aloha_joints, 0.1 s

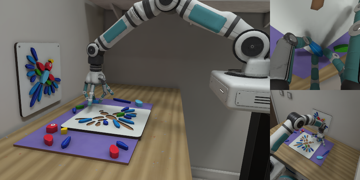R joints 12 56 72 -1 52 0, 706 -136 55, 0 -1 -100, 98 -20 0, 35, tips 0 -25 147, 107 -35 134, 16 21 147, -15 20 147, -111 -36 131. Torso joints 689. Base. Camera 335 817 350, 17 -96 -23, -98 -18 5
[0.206, 0.970, 1.257, -0.009, 0.908, -0.003, 0.22, 0.000, -0.025, 0.147, 0.107, -0.035, 0.134, 0.016, 0.021, 0.147, -0.015, 0.020, 0.147, -0.111, -0.036, 0.131, 0.689, 0.000, 0.000, 0.000]

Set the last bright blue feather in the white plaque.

[0.146, 0.899, 1.392, -0.002, 0.849, -0.349, 0.20, 0.000, -0.023, 0.146, 0.111, -0.035, 0.131, 0.014, 0.020, 0.146, -0.013, 0.019, 0.147, -0.111, -0.036, 0.131, 0.689, 0.000, 0.000, 0.000]
